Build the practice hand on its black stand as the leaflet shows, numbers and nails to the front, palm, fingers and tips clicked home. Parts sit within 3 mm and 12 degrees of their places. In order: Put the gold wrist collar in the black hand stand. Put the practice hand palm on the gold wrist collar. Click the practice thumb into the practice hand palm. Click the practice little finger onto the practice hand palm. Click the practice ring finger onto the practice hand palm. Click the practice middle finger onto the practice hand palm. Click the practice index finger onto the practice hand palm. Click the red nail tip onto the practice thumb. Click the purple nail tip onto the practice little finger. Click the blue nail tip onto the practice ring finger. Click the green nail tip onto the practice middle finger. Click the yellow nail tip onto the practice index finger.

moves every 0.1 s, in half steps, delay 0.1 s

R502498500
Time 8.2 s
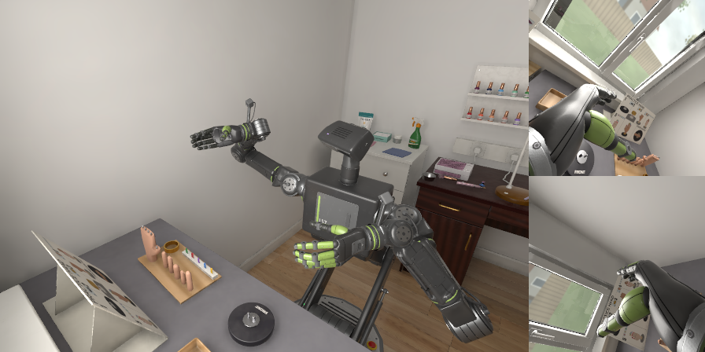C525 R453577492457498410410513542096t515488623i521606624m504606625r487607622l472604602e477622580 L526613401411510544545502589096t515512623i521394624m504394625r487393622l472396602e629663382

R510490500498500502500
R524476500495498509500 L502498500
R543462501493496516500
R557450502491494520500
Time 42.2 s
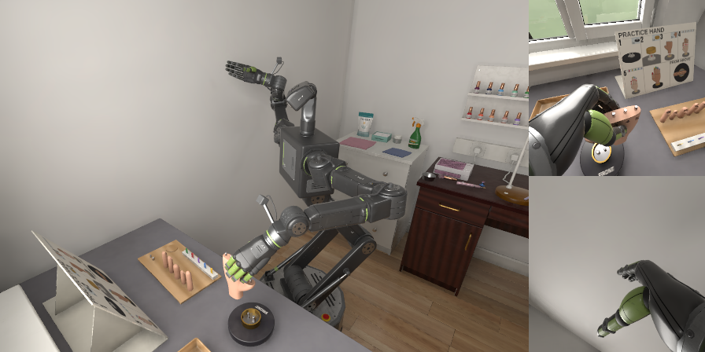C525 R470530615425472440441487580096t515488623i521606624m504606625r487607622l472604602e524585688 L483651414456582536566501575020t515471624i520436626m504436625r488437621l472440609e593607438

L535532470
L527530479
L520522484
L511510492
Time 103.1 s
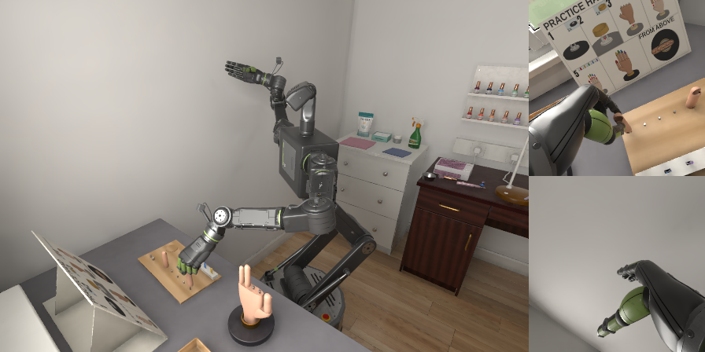C525 R470530615425472440441487580096t515488623i521606624m504606625r487607622l472604602e524585688 L440675441478597514568505573004t514466623i516438625m506456564r490458557l478459552e540616431

L571450477500496500500
L583448473500494500500
L587446473500494500500
L587444473500494498500
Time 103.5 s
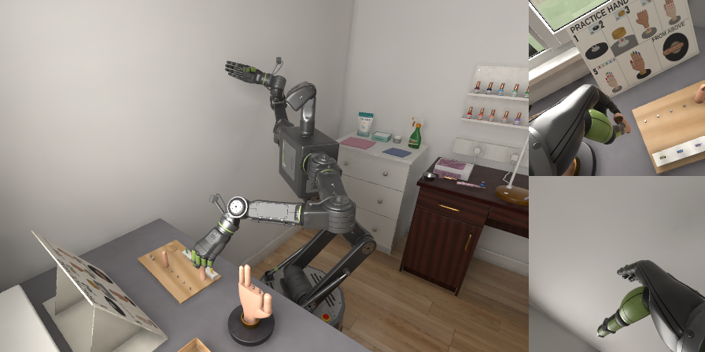C525 R470530615425472440441487580096t515488623i521606624m504606625r487607622l472604602e524585688 L454664437477596513566505575005t515467624i515438625m507455563r490457556l478458551e555614430

L585446473500494498500
L585446473502494498500
L585446475502494498500
L587444473500494500500e577518523
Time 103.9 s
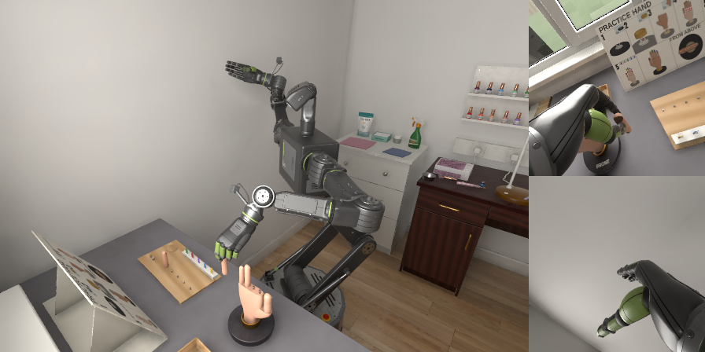C525 R470530615425472440441487580096t515488623i521606624m504606625r487607622l472604602e524585688 L475651430477597512561505579005t515467624i515438625m507455563r490457556l478458551e579615433

L584446471500496500500e567524525
L576452469502496498500e557524523
L565458464502496498500e542518519
L540474452500496498500e524512512
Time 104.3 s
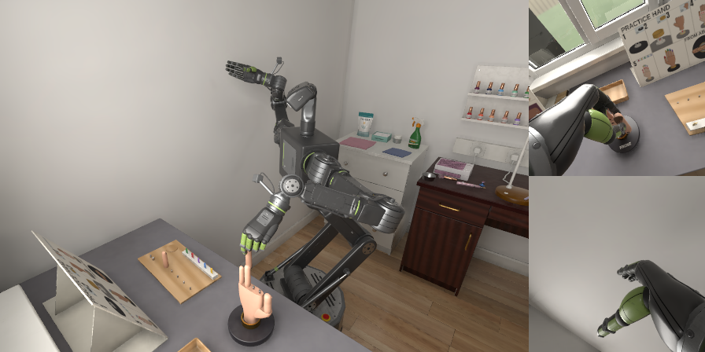C525 R470530615425472440441487580096t515488623i521606624m504606625r487607622l472604602e524585688 L491641425476597511558505581005t515467624i515438625m507455563r490457556l478458551e590619437

L515492445
L494502442
L486510444
L486508454
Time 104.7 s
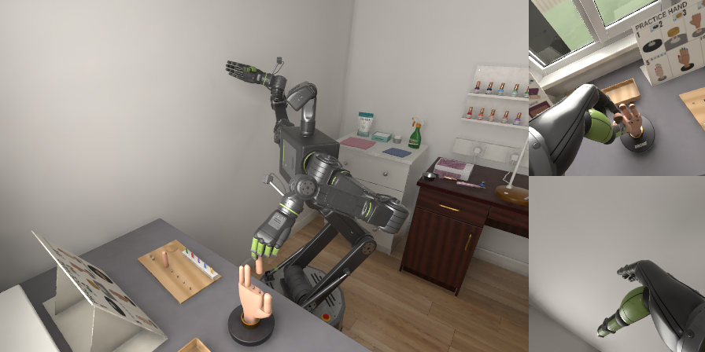C525 R470530615425472440441487580096t515488623i521606624m504606625r487607622l472604602e524585688 L496638412477597511557505582005t515467624i515438625m507455563r490457556l478458551e592620437

L488506466
L493502481
L495500493
hold
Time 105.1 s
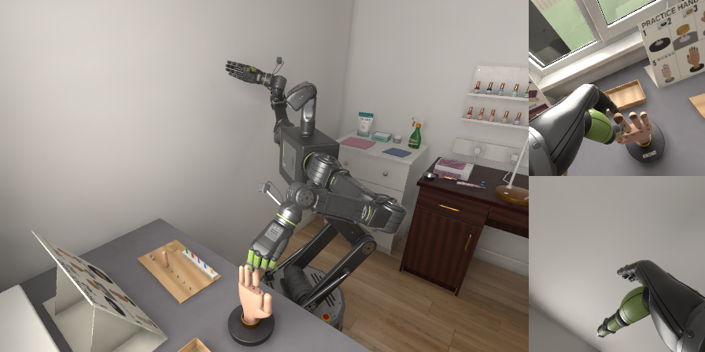C525 R470530615425472440441487580096t515488623i521606624m504606625r487607622l472604602e524585688 L495640405477597511557505582005t515467624i515438625m507455563r490457556l478458551e590619437

L498498500
hold
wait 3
L496498503
hold
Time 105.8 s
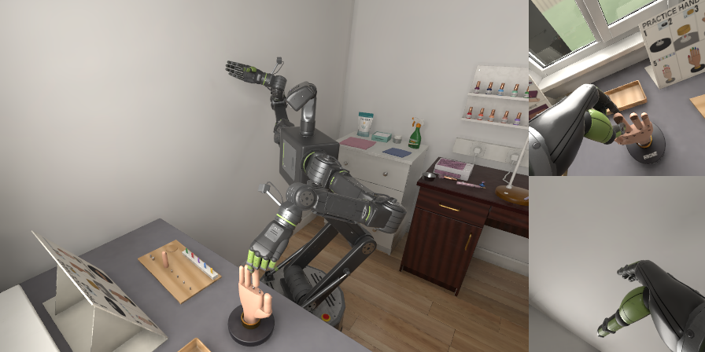C525 R470530615425472440441487580096t515488623i521606624m504606625r487607622l472604602e524585688 L495640405477597510557505582005t515467624i515438625m507455563r490457556l478458551e590619437

hold
L496500501
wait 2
L496502503500500502500
L494504503499502504500
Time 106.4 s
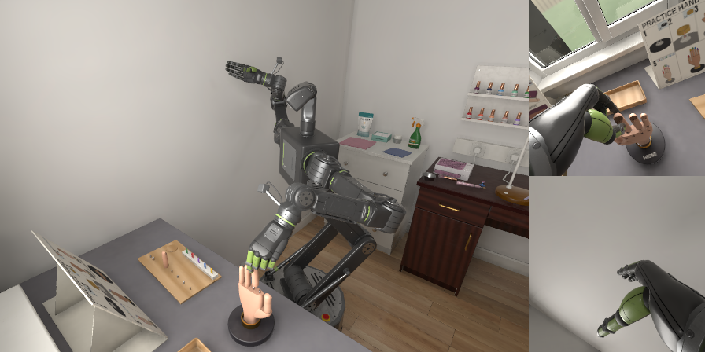C525 R470530615425472440441487580096t515488623i521606624m504606625r487607622l472604602e524585688 L494640405477597510557505582005t515467624i515438625m507455563r490457556l478458551e590619437

L492506501
L492508501498502502500
L494508503
L496508503
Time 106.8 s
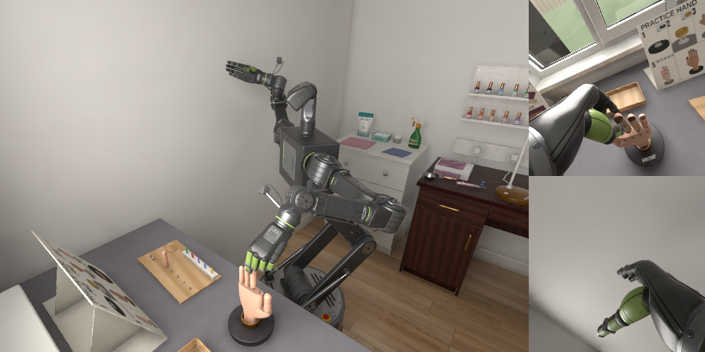C525 R470530615425472440441487580096t515488623i521606624m504606625r487607622l472604602e524585688 L493642405474596510558507581005t515467624i515438625m507455563r490457556l478458551e591620437

L498510500
L498498500
hold
hold
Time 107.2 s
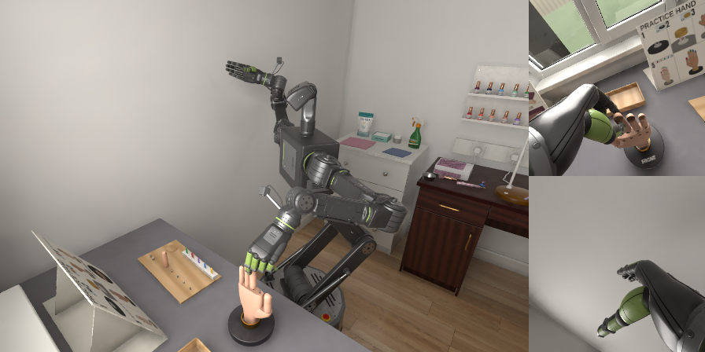C525 R470530615425472440441487580096t515488623i521606624m504606625r487607622l472604602e524585688 L493642406474596510558507581005t515467624i515439625m507455563r490457556l478458551e591619437

hold
hold
hold
hold
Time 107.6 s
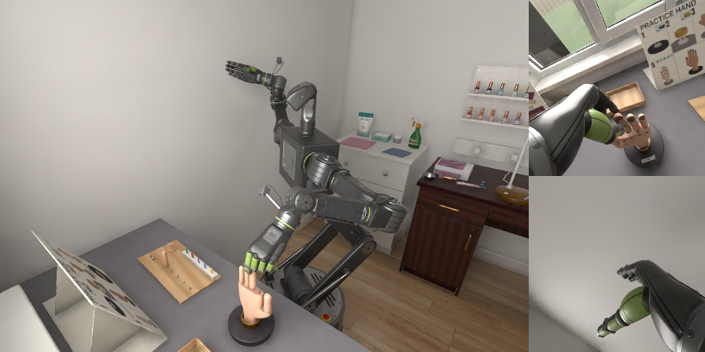C525 R470530615425472440441487580096t515488623i521606624m504606625r487607622l472604602e524585688 L493642406474596510558507581005t515467624i515439625m507455563r490457556l478458551e591619437

L498500502
L500500502
L500500502
hold
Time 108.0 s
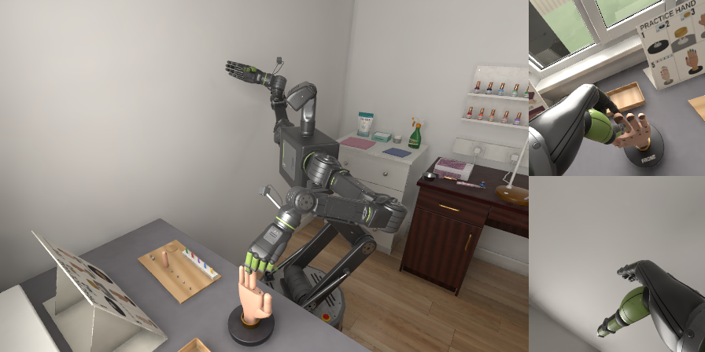C525 R470530615425472440441487580096t515488623i521606624m504606625r487607622l472604602e524585688 L493642406474596510558507581005t515467624i515439625m507455563r490457556l478458551e591619437

L498502502
hold
L496502501
hold
L496502499
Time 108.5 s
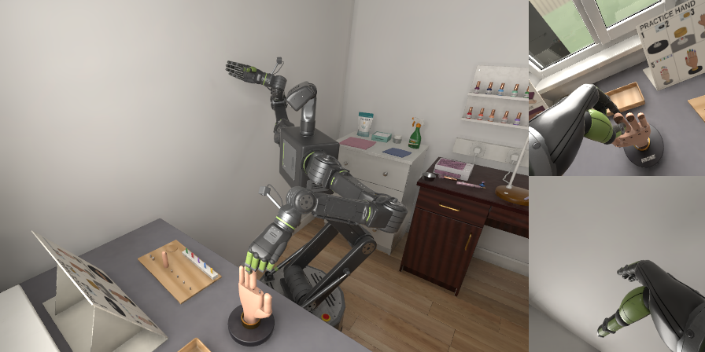C525 R470530615425472440441487580096t515488623i521606624m504606625r487607622l472604602e524585688 L493642406474596510558507581005t515467624i515439625m507455563r490457556l478458551e591619437

hold
L498502498
L500502498
hold
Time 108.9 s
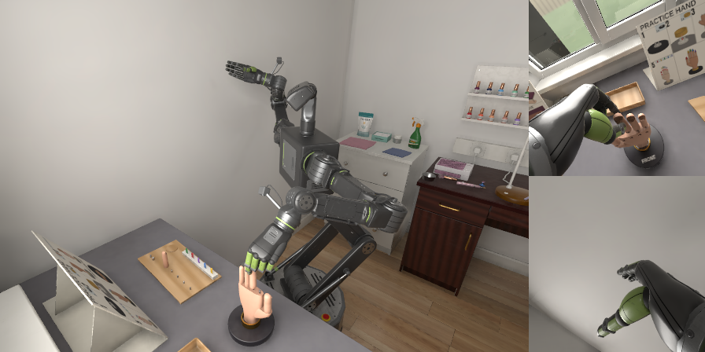C525 R470530615425472440441487580096t515488623i521606624m504606625r487607622l472604602e524585688 L493642406474596510558507581005t515467624i515439625m507455563r490457556l478458551e591619437

L500502500
L500502502
L499502504
hold
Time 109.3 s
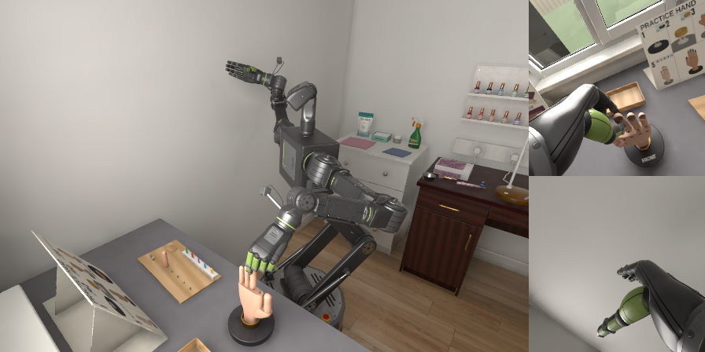C525 R470530615425472440441487580096t515488623i521606624m504606625r487607622l472604602e524585688 L494642406474596510558507581005t515467624i515439625m507455563r490457556l478458551e592620437

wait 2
L498504500
L496506501
L496510499
L496514499
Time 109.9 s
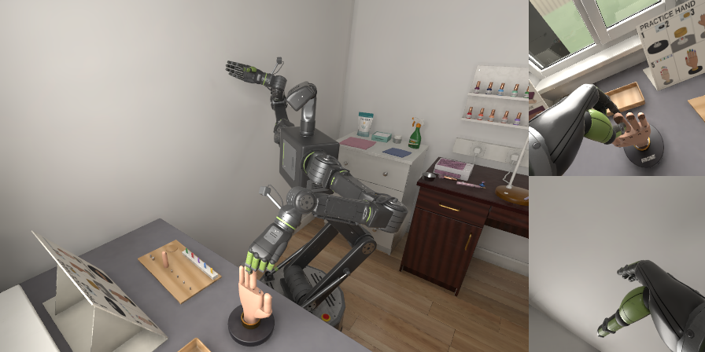C525 R470530615425472440441487580096t515488623i521606624m504606625r487607622l472604602e524585688 L493642406474596509558508581005t516467624i516439624m507455563r490457556l478458551e592619437

L498518500
L498498500
L500498498
hold
